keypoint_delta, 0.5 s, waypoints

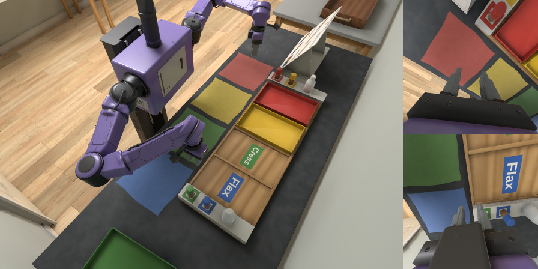R -49 838 448, 0 100 0, 85 0 -53, 29. L 258 809 1077, -1 100 0, -12 -1 -99, 44. Base. Camera 1800, -2 83 56, 100 3 0

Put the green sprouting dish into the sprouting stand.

R352504350497500498499500501 L500500500500500500500500500 B500500500
